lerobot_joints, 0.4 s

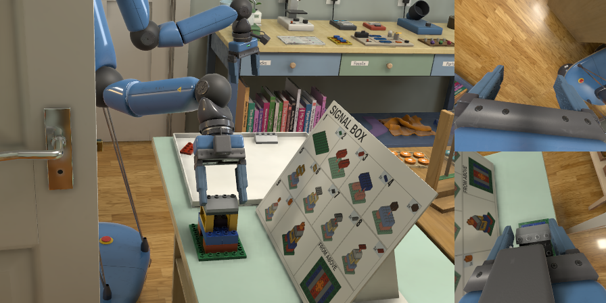R joints 33 13 96 -28 -77 42, 474 -595 113, 16 -65 -74, -97 -24 0, 68. L joints 17 13 99 2 -104 120, 522 341 80, 14 0 -99, -68 -72 -10, 94. Torso joints 656. Base. Camera 470 -1627 673, 0 91 -41, 100 3 7
{"right_j1.pos": 33.2, "right_j2.pos": 12.5, "right_j3.pos": 95.9, "right_j4.pos": -28.0, "right_j5.pos": -76.7, "right_j6.pos": 42.0, "right_grip.pos": 72, "left_j1.pos": 17.1, "left_j2.pos": 13.4, "left_j3.pos": 98.7, "left_j4.pos": 2.4, "left_j5.pos": -104.2, "left_j6.pos": 120.1, "left_grip.pos": 100, "t1.pos": 656.5, "forward.pos": 0.0, "left.pos": 0.0, "turn_left.pos": 0.0}

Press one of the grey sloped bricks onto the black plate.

{"right_j1.pos": 33.2, "right_j2.pos": 12.6, "right_j3.pos": 95.5, "right_j4.pos": -27.9, "right_j5.pos": -76.7, "right_j6.pos": 42.1, "right_grip.pos": 92, "left_j1.pos": 17.0, "left_j2.pos": 13.4, "left_j3.pos": 98.7, "left_j4.pos": 2.3, "left_j5.pos": -104.1, "left_j6.pos": 120.2, "left_grip.pos": 100, "t1.pos": 657.0, "forward.pos": -0.2, "left.pos": 0.1, "turn_left.pos": 0.0}
